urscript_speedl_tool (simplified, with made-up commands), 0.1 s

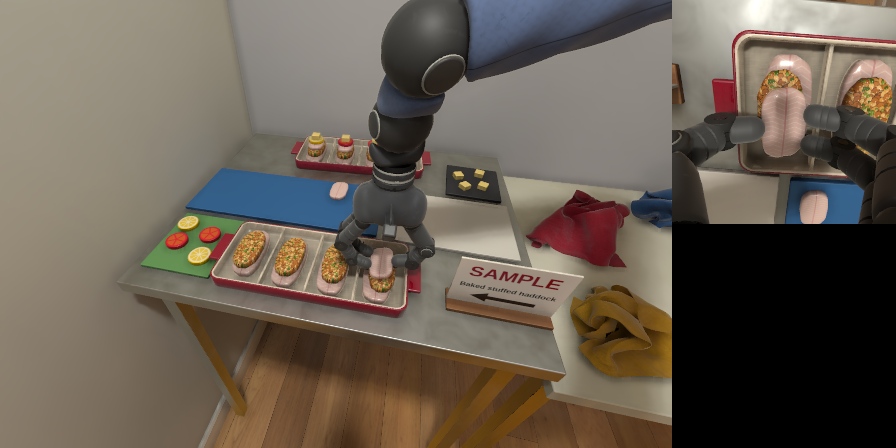R 81 425 373, 0 100 0, -98 0 20, 33, tips 0 -29 159, 15 26 160, -15 27 160. Base. Head -2 41. Camera 476, 0 66 75, 100 0 0

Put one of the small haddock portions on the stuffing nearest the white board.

speedl(in_tool([0.002, -0.002, 0.006, 0.00, 0.00, 0.00]), a=5)
rq_move(225)
set_thumb([0.000, 0.000, 0.000])
set_index([0.000, 0.000, 0.000])
set_middle([0.000, 0.000, 0.000])
set_base([0.000, 0.000, 0.00])
set_head([0.00, 0.00])
